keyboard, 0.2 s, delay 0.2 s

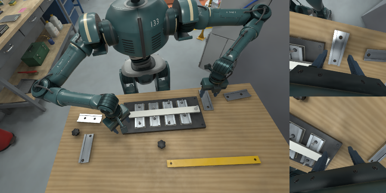R -169 619 257, 1 100 0, -69 1 -72, 64. L 290 645 430, 0 100 0, 100 0 1, 64. Base. Camera 1601, -8 82 56, 100 9 0

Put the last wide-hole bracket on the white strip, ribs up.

R> a43 f2 s19 e10
